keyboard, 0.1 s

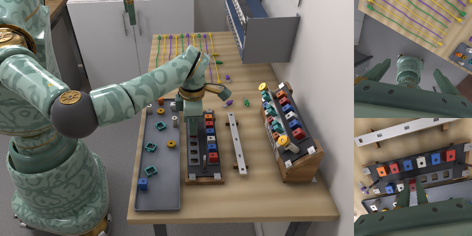R 22 568 590, 1 100 0, 0 0 -100, 16. L -183 397 1004, 0 100 0, 27 0 -96, 110. Camera 625, -3 67 75, 100 4 0

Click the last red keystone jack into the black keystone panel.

R> f3 x16
